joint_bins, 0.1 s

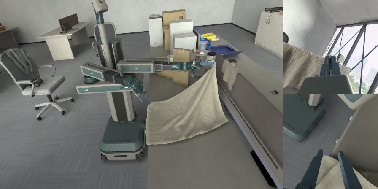R joints -53 93 65 28 -100 23, 271 313 67, -47 14 -87, -44 82 37, 37. L joints 80 46 55 120 -39 -79, 297 825 349, 67 67 31, 45 -70 55, 3. Torso joints 536. Camera 1442 432 848, -84 -10 -53, -5 99 -10

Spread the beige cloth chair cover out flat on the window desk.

126 128 128 126 131 107 118 128 128 128 129 128 128 0 128
